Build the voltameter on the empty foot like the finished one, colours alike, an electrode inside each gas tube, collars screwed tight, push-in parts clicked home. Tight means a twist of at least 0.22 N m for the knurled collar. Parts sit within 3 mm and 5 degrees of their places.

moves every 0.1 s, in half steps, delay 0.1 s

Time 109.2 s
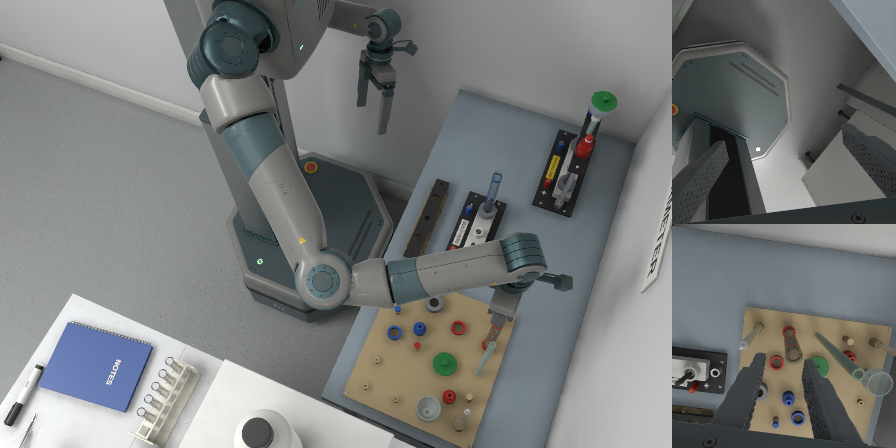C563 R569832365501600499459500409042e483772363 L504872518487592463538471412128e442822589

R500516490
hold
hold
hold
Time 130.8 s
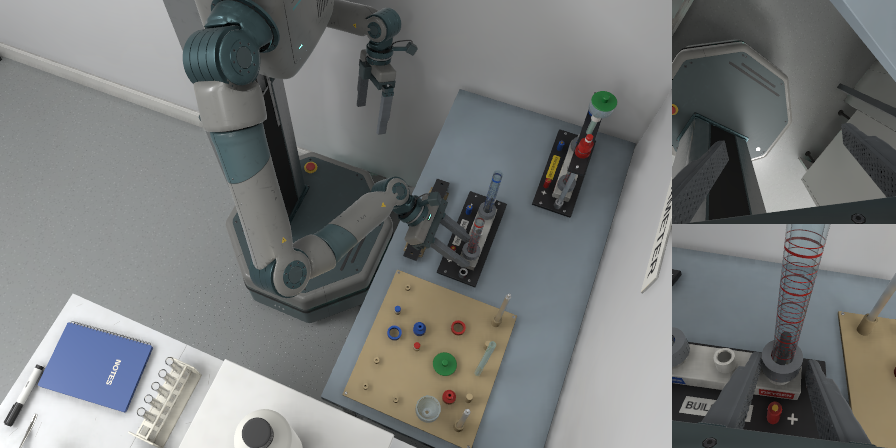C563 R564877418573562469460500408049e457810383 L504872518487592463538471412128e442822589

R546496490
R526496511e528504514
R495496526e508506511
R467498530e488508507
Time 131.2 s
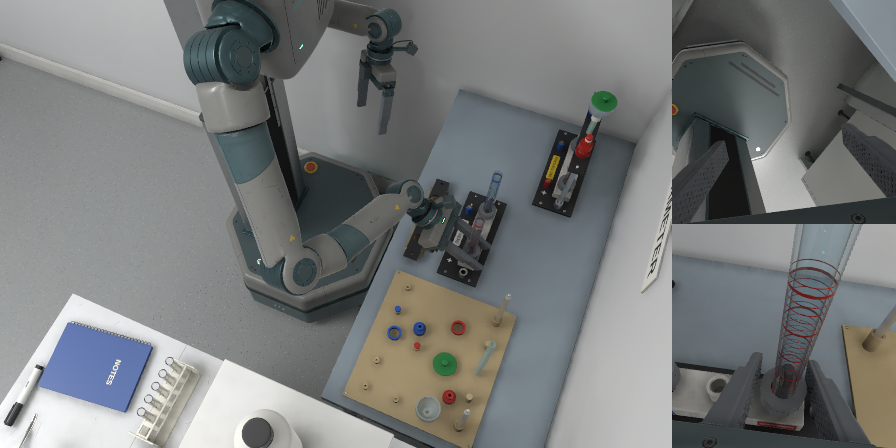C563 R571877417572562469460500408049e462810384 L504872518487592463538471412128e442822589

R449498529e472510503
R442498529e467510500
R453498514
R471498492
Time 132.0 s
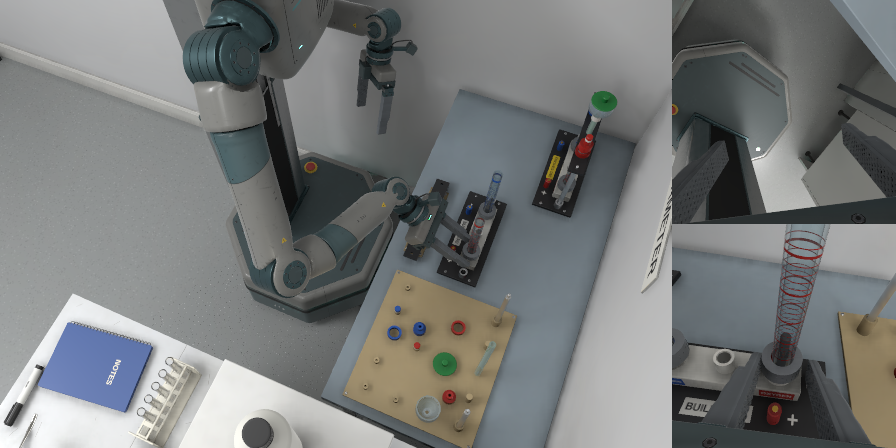C563 R565877418572562469460501408050e457810383 L504872518487592463538471412128e442822589

R544498492
R527498512
R495498526
R466496528
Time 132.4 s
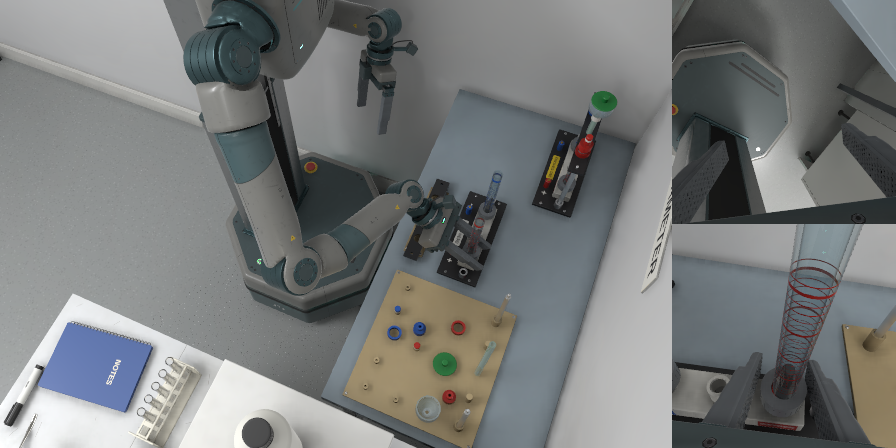C563 R571877417572562469460500408049e462810384 L504872518487592463538471412128e442822589

R447496530
R442496529e469508499
R454498512e474500492
R471498492e481492485
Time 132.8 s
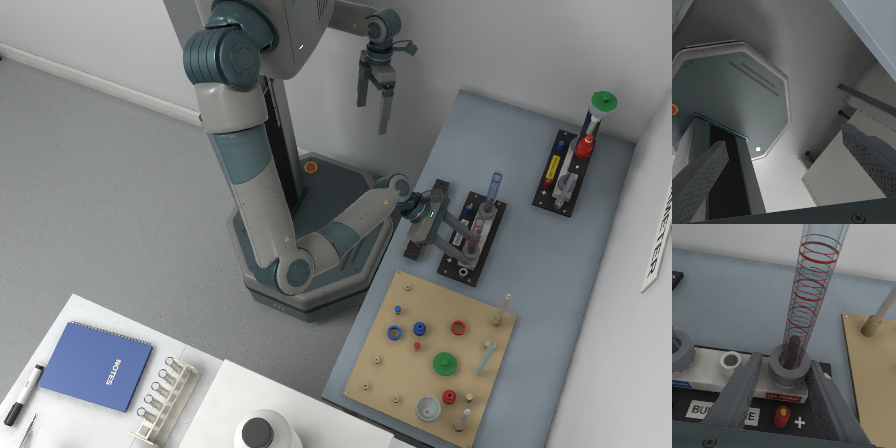C563 R564877421572561468460500409049e458811385 L504872518487592463538471412128e442822589

R501498479e497488487
R531498474e517488492
R549498472e532490499
R555498476e536492501
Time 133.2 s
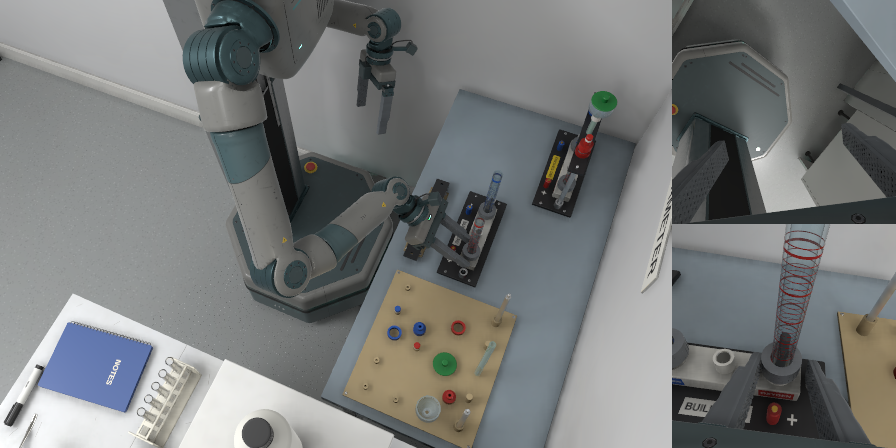C563 R565877418572562469460501408049e457810383 L504872518487592463538471412128e442822589

R544498492
R526498511
R495496526
R466496528
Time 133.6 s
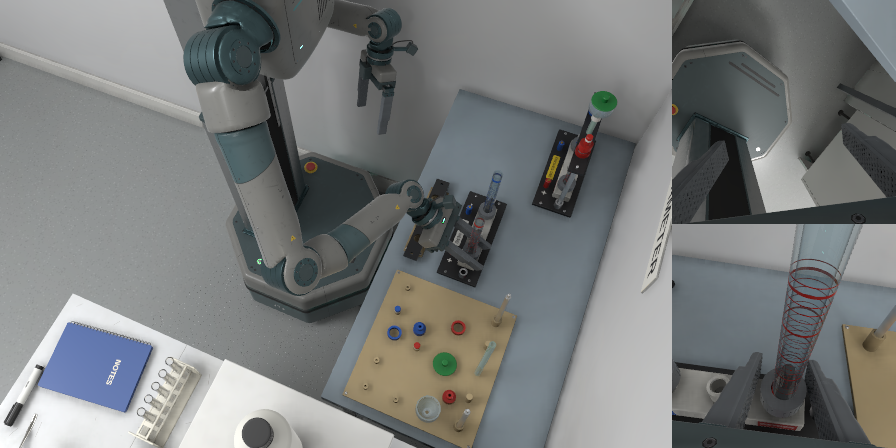C563 R571877417572562469460500408049e462809384 L504872518487592463538471412128e442822589

R447498530
R442498529e470508500
R453498514
R471498492
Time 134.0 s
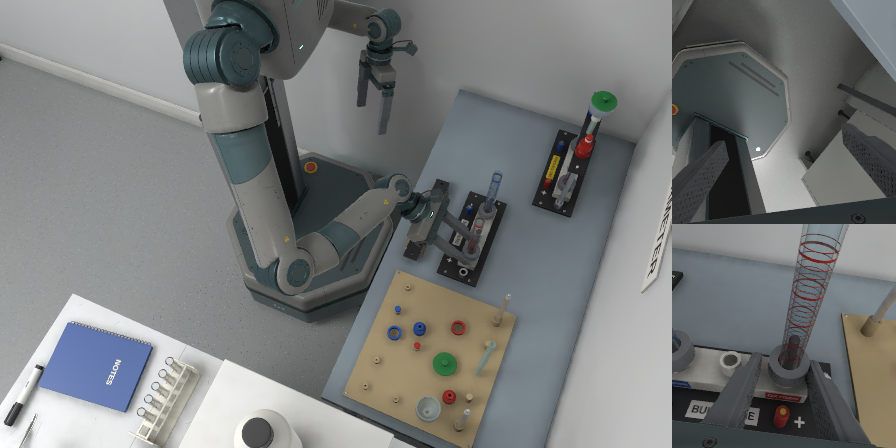C563 R564877421572561468460500408049e458811385 L504872518487592463538471412128e442822589

R503498478
R532498473
R551498474
R553498474e537490499
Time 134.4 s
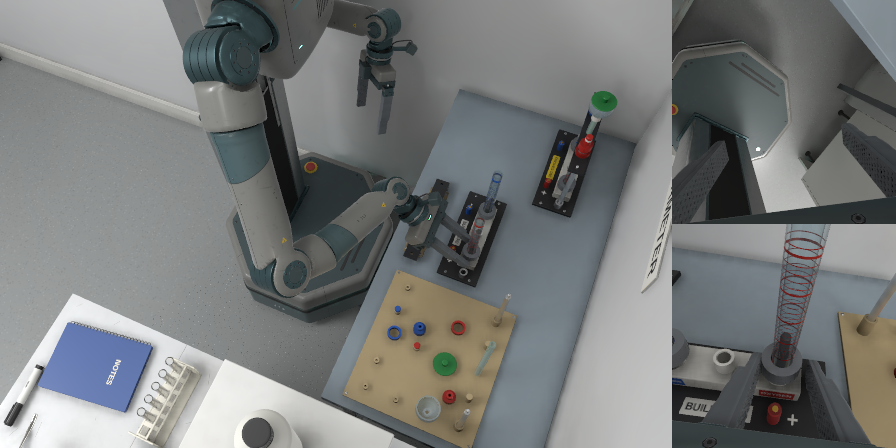C563 R565877418572562469460501408049e457810383 L504872518487592463538471412128e442822589

R544498492
R526498511
R495496526
R466496528
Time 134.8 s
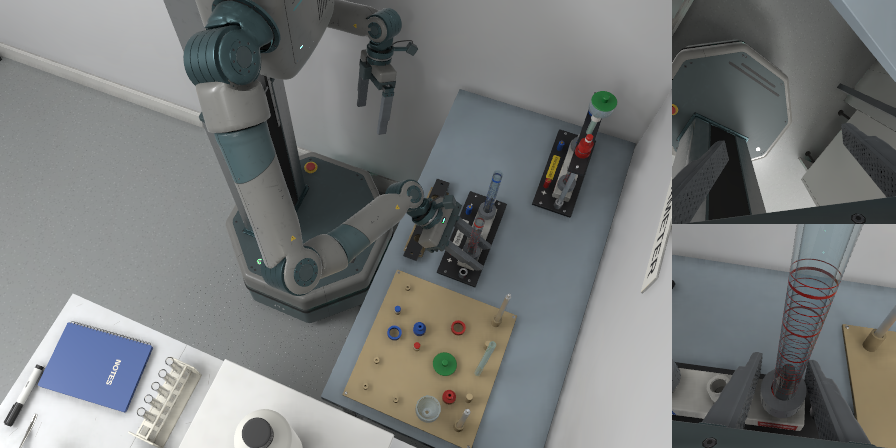C563 R571877417572562469460500408049e462810384 L504872518487592463538471412128e442822589

R447496530
R444498533e471508502
R458498524
hold
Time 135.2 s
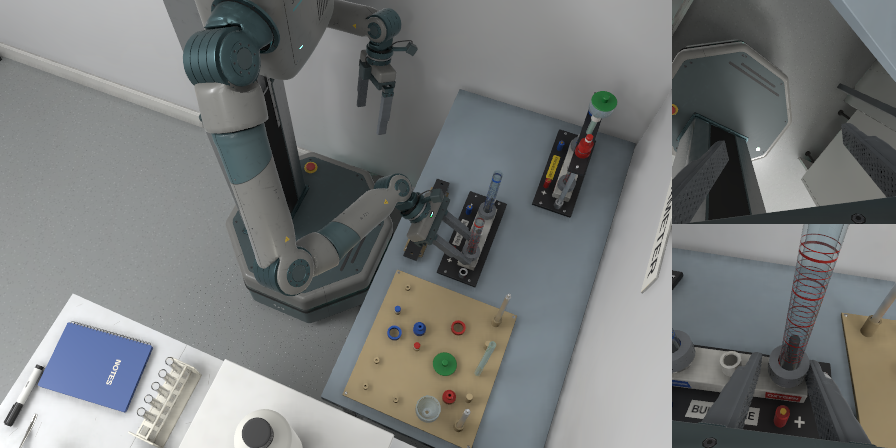C563 R564877421572561468460500409049e458811385 L504872518487592463538471412128e442822589

hold
hold
hold
R492498496
R492498483
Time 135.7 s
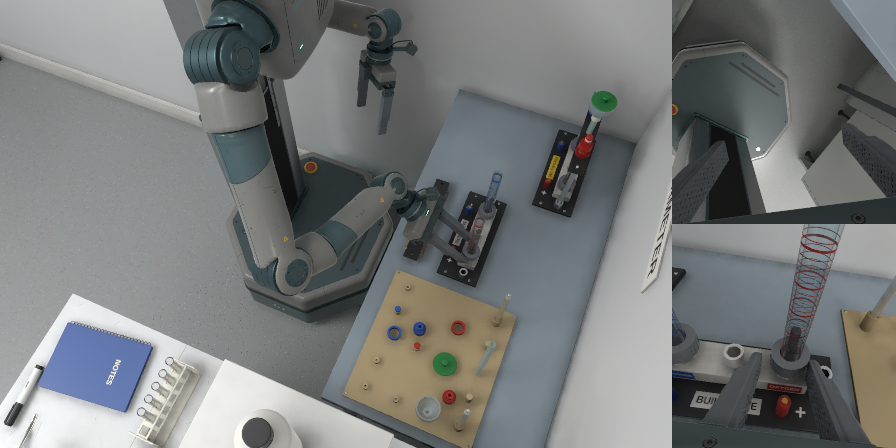C563 R562877421572561468459500409049e457811385 L504872518487592463538471412128e442822589

R508498474
R531498471
R549498472
R555498476e538490501
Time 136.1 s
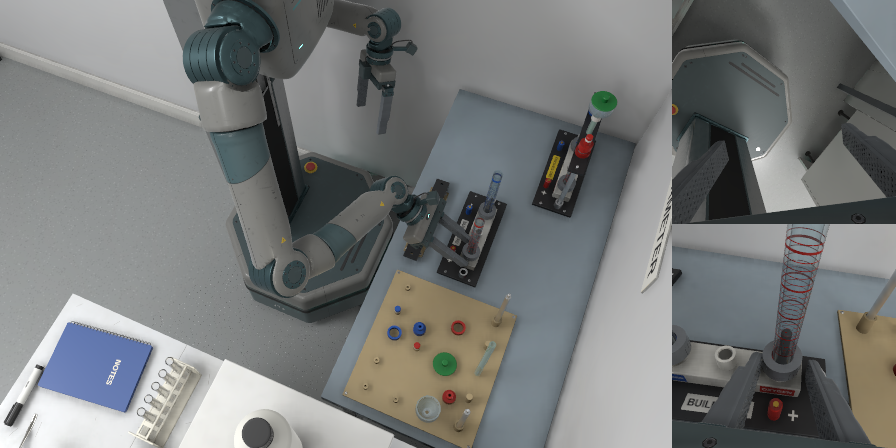C563 R563877419572562469460500408049e457810383 L504872518487592463538471412128e442822589

R546496490
R527496512
R495496526
R466498528
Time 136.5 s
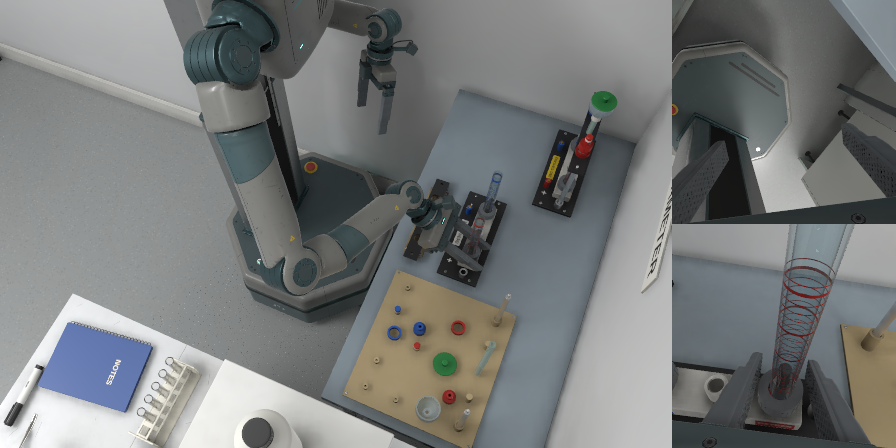C563 R571877416572562469460500408049e462809384 L504872518487592463538471412128e442822589

R447498530e473510501
R442498529e469508499
R453498514
R472498493
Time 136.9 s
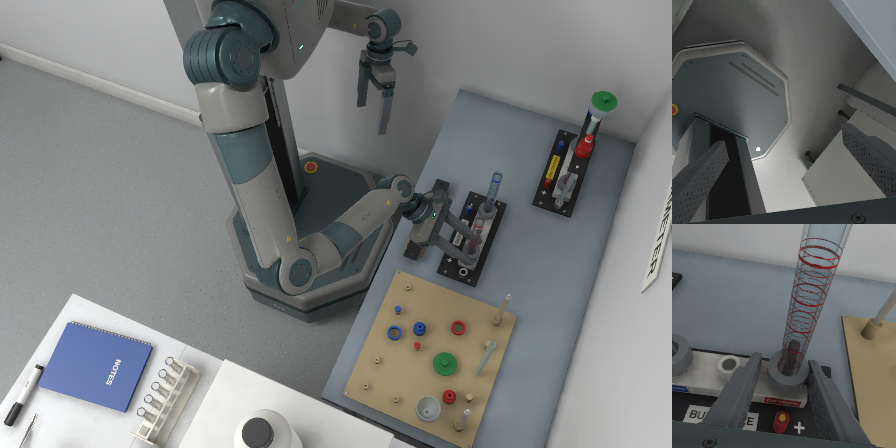C563 R565877420572561468460500409049e458811385 L504872518487592463538471412128e442822589

R503498478
R531498471
R549498472
R553498474e537490499
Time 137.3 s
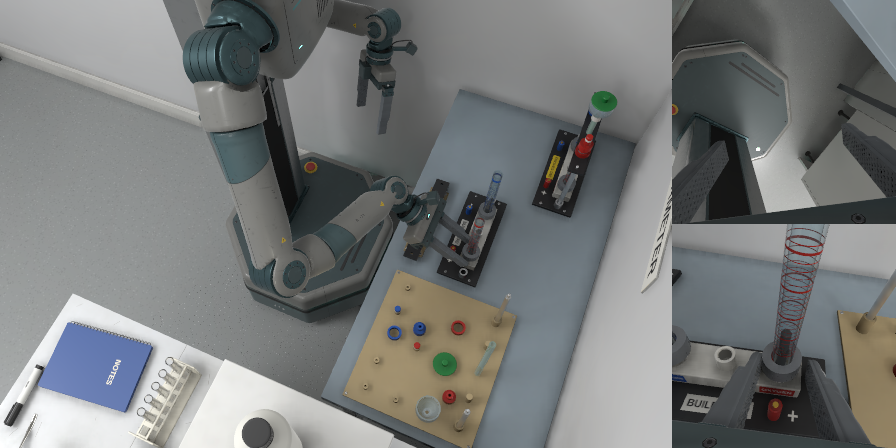C563 R563877419572561469460501408049e457810383 L504872518487592463538471412128e442822589

R544498492e538494506
R526496511
R495496526
R466498528
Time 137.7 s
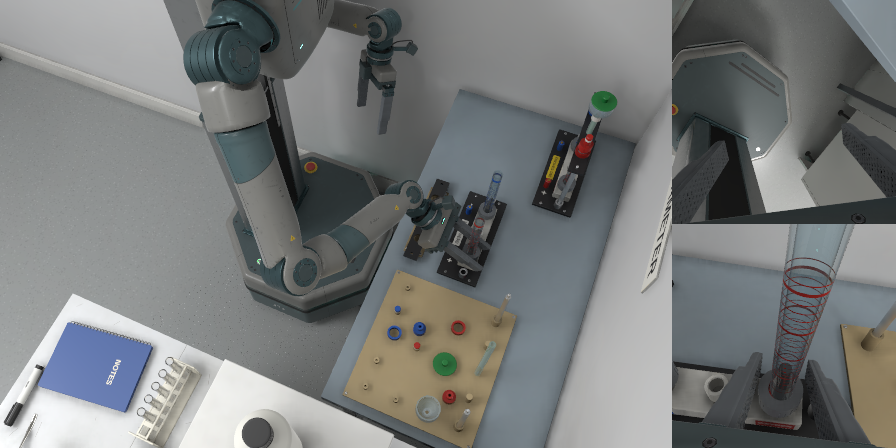C563 R571877416572562469460500408049e462809384 L504872518487592463538471412128e442822589

R447498530
R442498529
R454498512
R471498492e481492485
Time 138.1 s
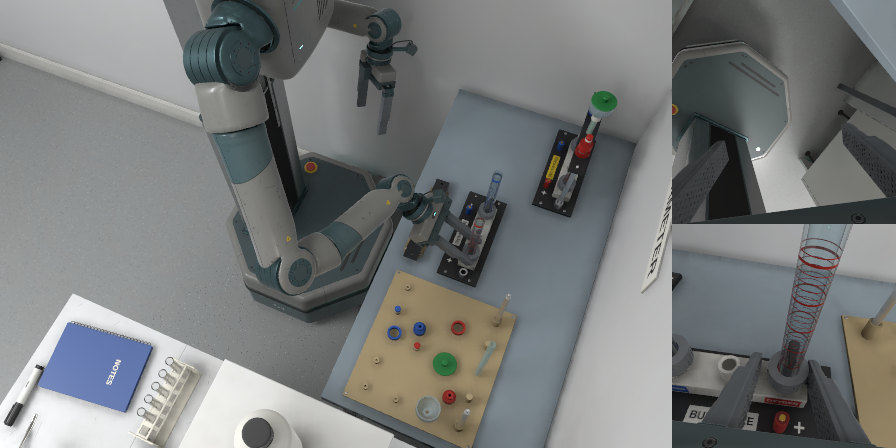C563 R565877420572561468460500409049e458811385 L504872518487592463538471412128e442822589

R503498478e502486483
R532498473
R549498472
R554498472
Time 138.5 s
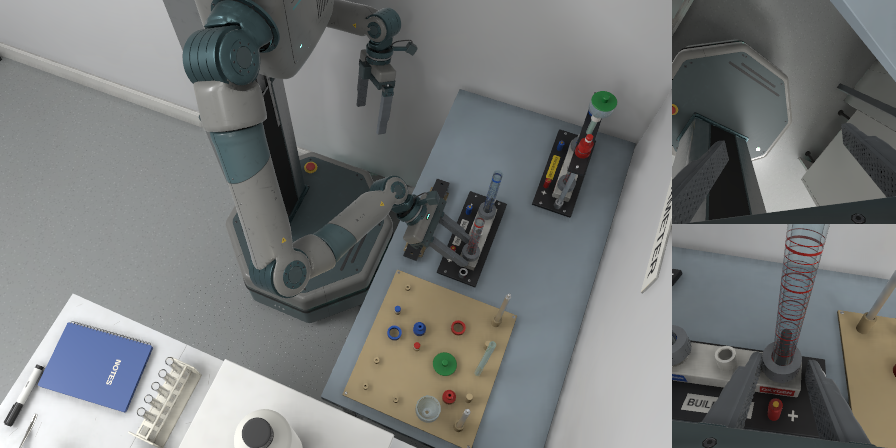C563 R563877419573561469460501408049e457810383 L504872518487592463538471412128e442822589

R539498478
R522498486
hold
hold
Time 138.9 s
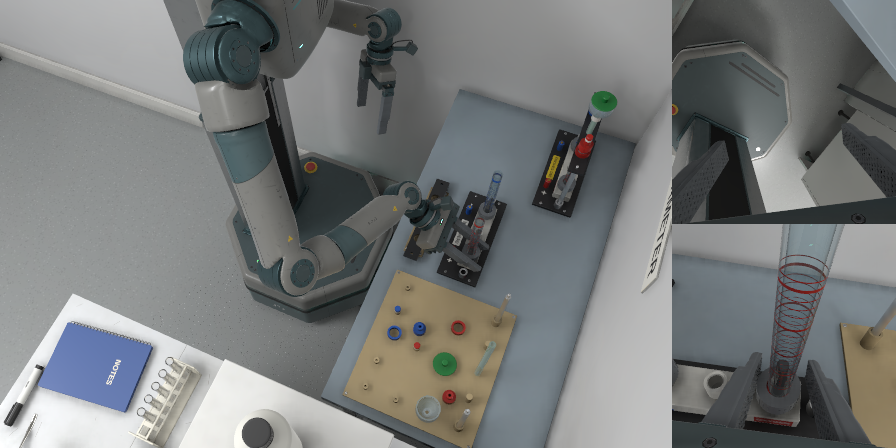C563 R570877416572562469461501408049e461809383 L504872518487592463538471412128e442822589

hold
R503498500
R505498506
R496498511
R485498514e498502501
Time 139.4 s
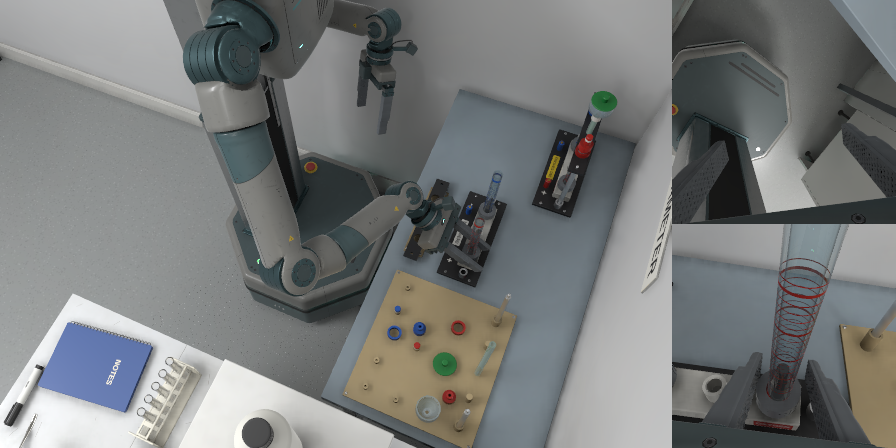C563 R571877416572562469460500408049e462809384 L504872518487592463538471412128e442822589

R475498514
R476496511
R480498507
hold
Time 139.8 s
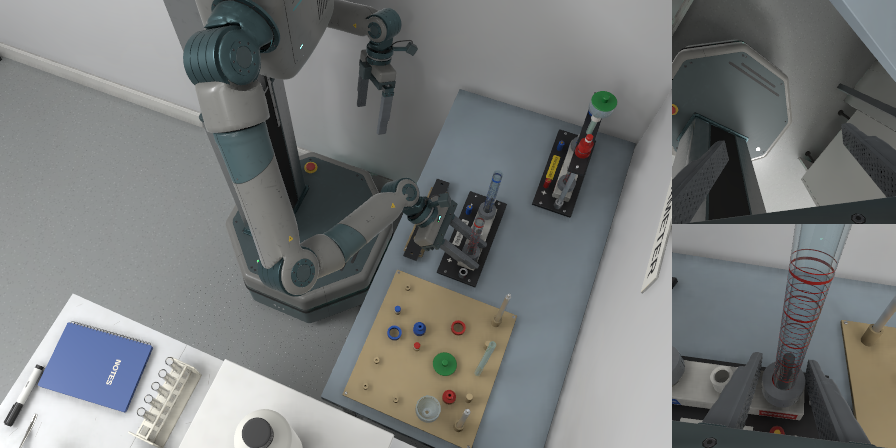C563 R568877418572561469460500408049e460810384 L504872518487592463538471412128e442822589

hold
hold
R500498503500500500492
hold
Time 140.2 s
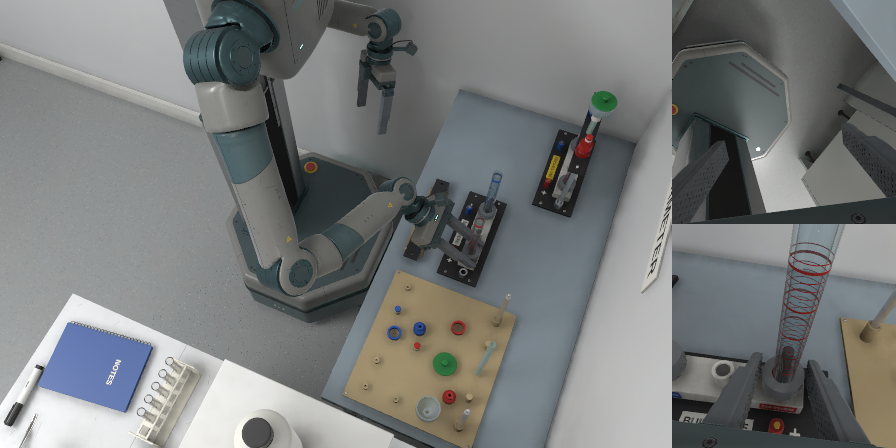C563 R567877418572561468460500408049e460810384 L504872518487592463538471412128e442822589

R498498501500500500492
hold
R498498501500506500492
R497498500500518500500
R496498498500528500500
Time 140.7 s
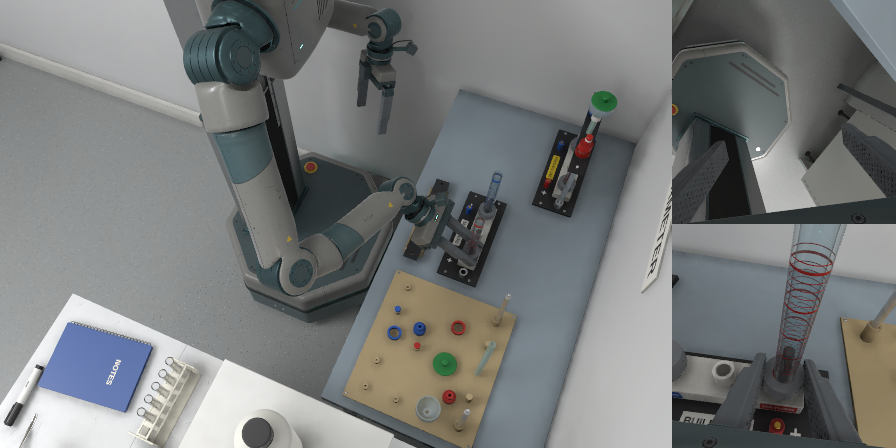C563 R567877418572562468460500409041e460810384 L504872518487592463538471412128e442822589

R496498498500532500500
R496498498500534500500
R496498498500534500500e526526548
R498498497500530500500
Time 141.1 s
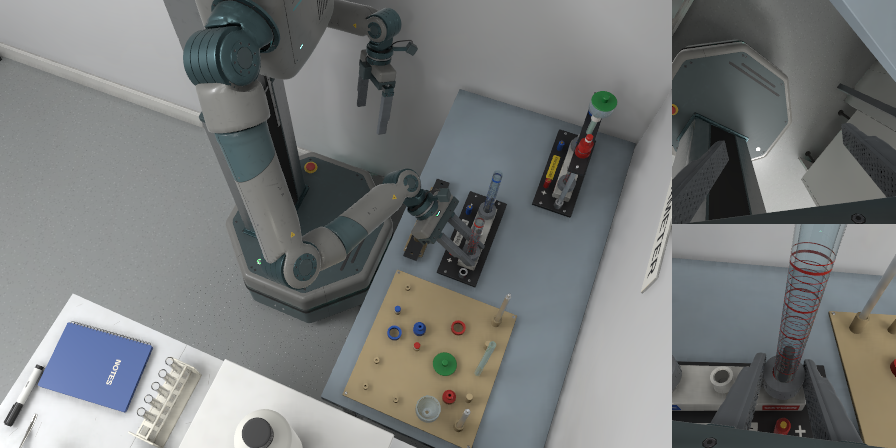C563 R567877418567562458447500415041e462814390 L504872518487592463538471412128e442822589

hold
hold
hold
hold
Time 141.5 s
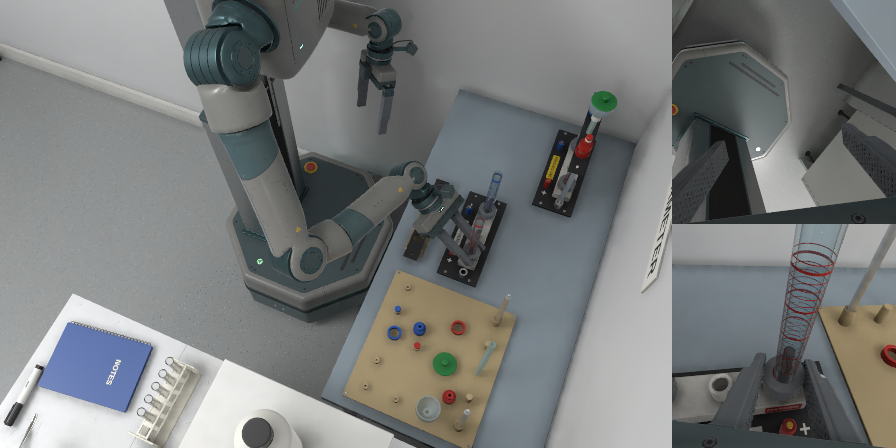C563 R567877417562561451438500422041e464816394 L504872518487592463538471412128e442822589

R498498501500506500517
hold
R497498502500504500500
hold
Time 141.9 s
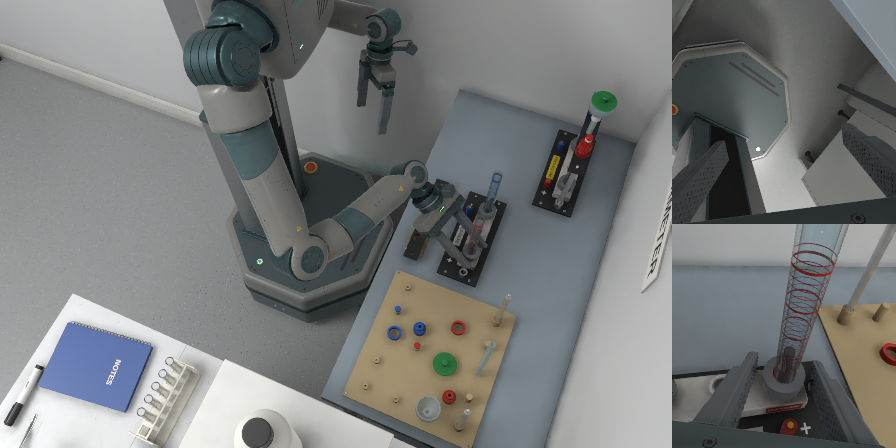C563 R567877417561562450436500423058e465817395 L504872518487592463538471412128e442822589

R494492505
R486484511
R473472521
R459458532
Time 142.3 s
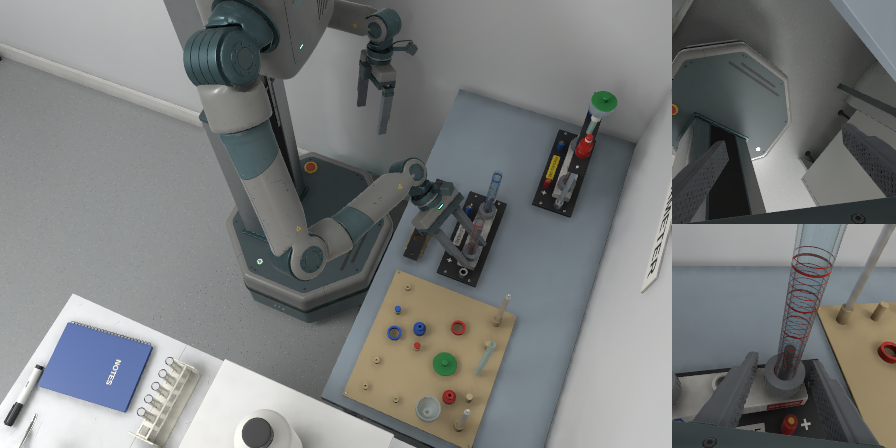C563 R565876418561562450436500423058e464817395 L504872518487592463538471412128e442822589

R448454527e476500491
R438460507e466494478
R427464480502500503500e450482455
R415462454504498509500e438464432
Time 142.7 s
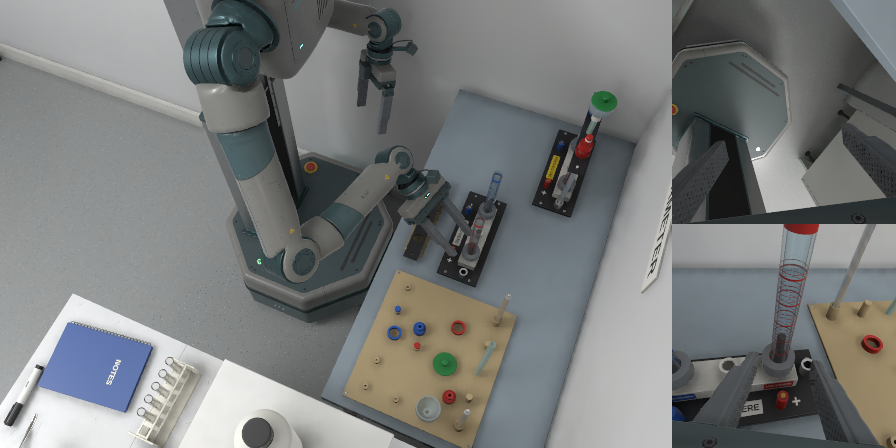C563 R556869422561562450436500423058e460817394 L504872518487592463538471412128e442822589

R419454436511494517474e439444411
R434446427515490526500e454424400
R466440423520488533500e482410401
R500434424521488537500e511404409
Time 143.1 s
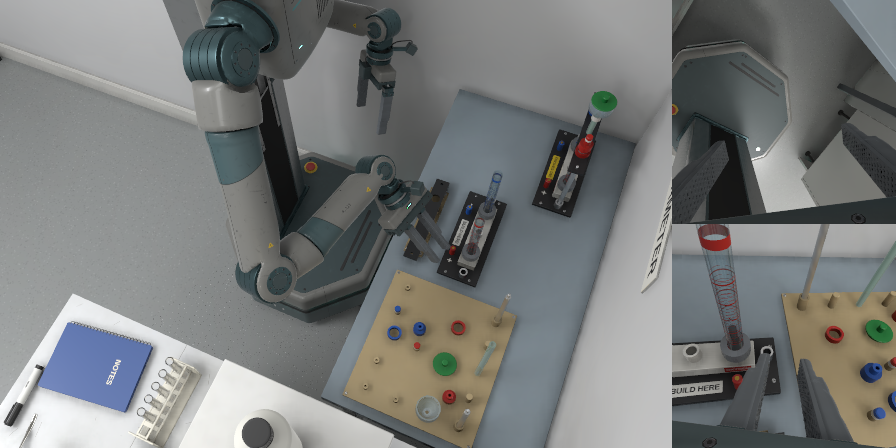C563 R543861411555571457439499420032e450809380 L504872518487592463538471412128e442822589

R530432427522488539500e537404424
R553430432524488537500e557410439
R571430435522488536500e572418455
R579432439521490534500e583428470
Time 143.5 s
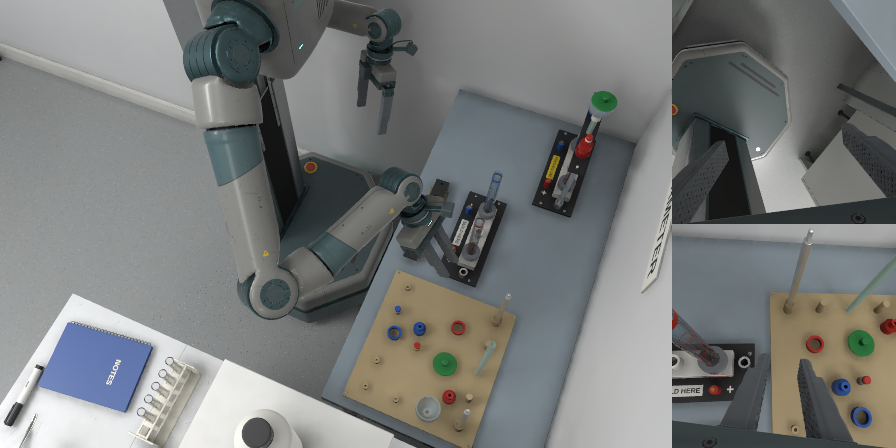C563 R549850398540587471446496416032e454793366 L504872518487592463538471412128e442822589

R585436443521490534500
R587440446522488536500
R585444450522488536500
R578450453522488536500
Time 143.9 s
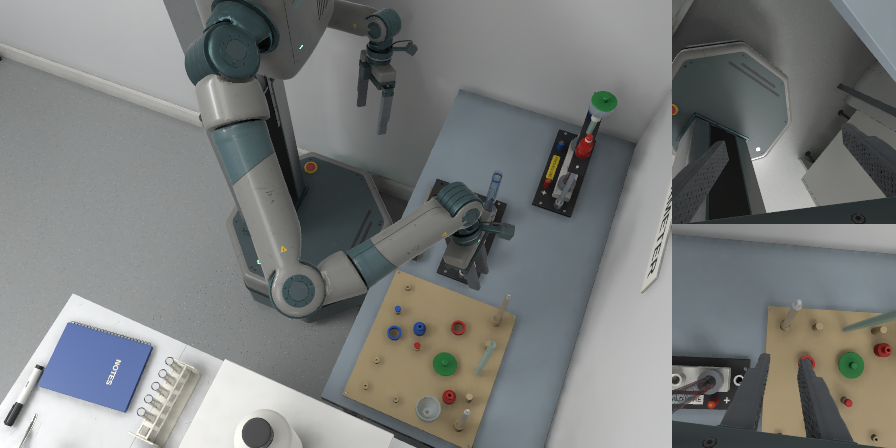C563 R563840387522596484452497412032e469781362 L504872518487592463538471412128e442822589

R564460461521488534500
R547470469519490528500
R531484479513492520500
R519500485
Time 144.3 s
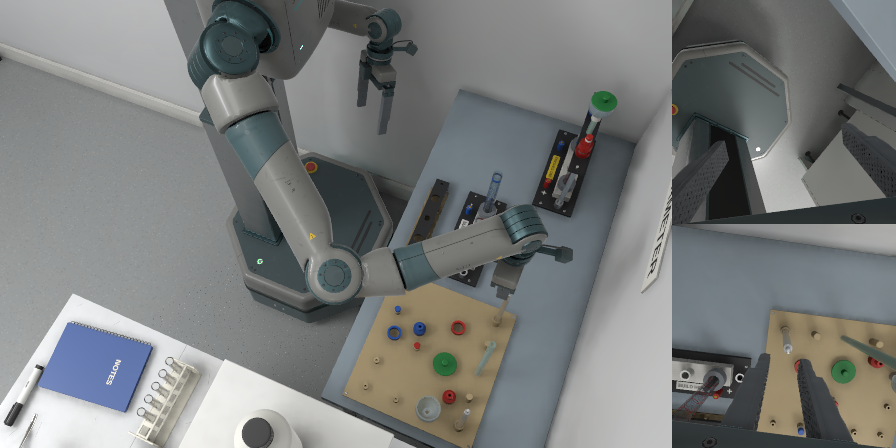C563 R574834380503600498459500409032e487773366 L504872518487592463538471412128e442822589

R510508493
R505508496
hold
hold
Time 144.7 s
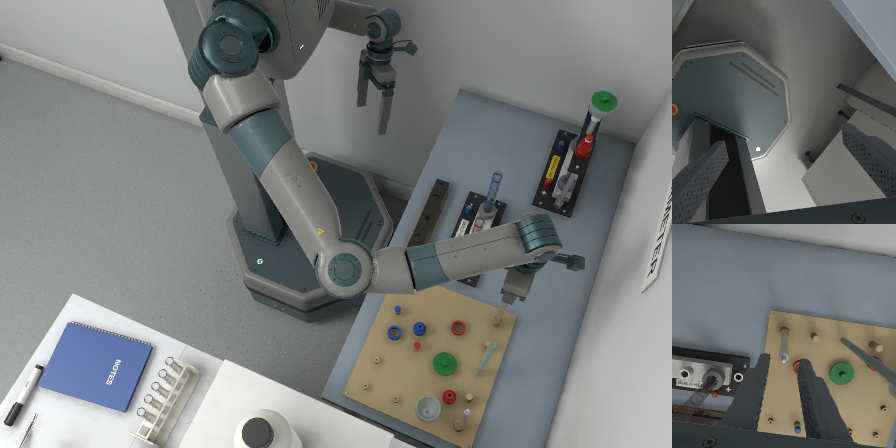C563 R576835378500600500460500408032e491771368 L504872518487592463538471412128e442822589

hold
hold
R497508502
R497520502
R497532502
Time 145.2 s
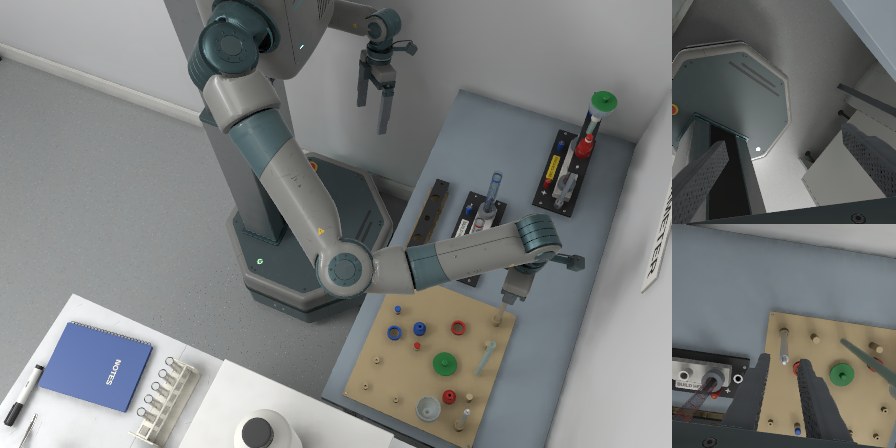C563 R576836378501600500460500408032e492772368 L504872518487592463538471412128e442822589

R500540503
R500544503
R498546501
R498540501500500500500
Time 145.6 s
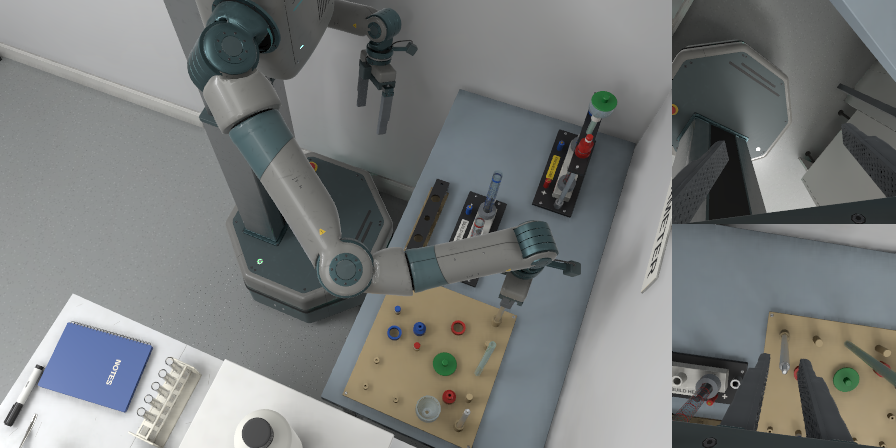C563 R576843378500600500460500408032e491775369 L504872518487592463538471412128e442822589

R498532501
R498518501
hold
hold
